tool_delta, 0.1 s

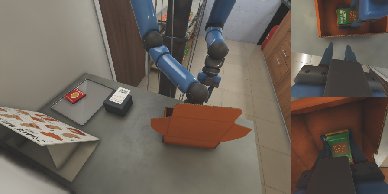R 179 567 338, 0 100 0, 14 0 99, 57. L 267 487 442, -16 90 -40, -93 0 36, 35. Base. Camera 610, -1 73 68, 100 2 0

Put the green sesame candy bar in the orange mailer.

R500500500500500500511 L500500500 B500500500
